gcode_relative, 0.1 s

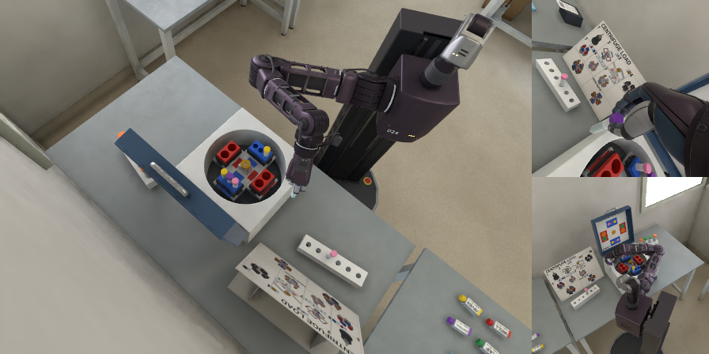R 374 -308 1061, -1 1 -100, 100 -3 -1, 14, tips 13 25 105, 20 51 105, 5 52 105, -8 36 47, -18 35 43. Base. Camera 747 -423 1932, -39 2 -92, -18 98 10

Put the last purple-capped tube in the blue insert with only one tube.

G91 G1 X-11.1 Y-17.9 Z0.4 A-0.2 B0.1 C-1.1 S0.0
M100 (thumb) -0.5 -1.5 0.7
M100 (index) 0.1 1.7 0.8
M100 (middle) 0.1 2.0 1.3
